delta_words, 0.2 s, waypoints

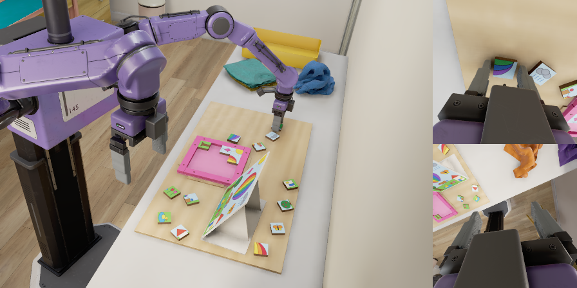R -103 526 606, 0 100 0, -53 0 -85, 94. L 308 953 1360, 0 100 0, -36 0 -93, 51. Base. Camera 1781, 4 62 78, 100 -7 0

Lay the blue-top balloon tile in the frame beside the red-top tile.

R near 1 L right 0 tipaway 0 close 24 B500500500
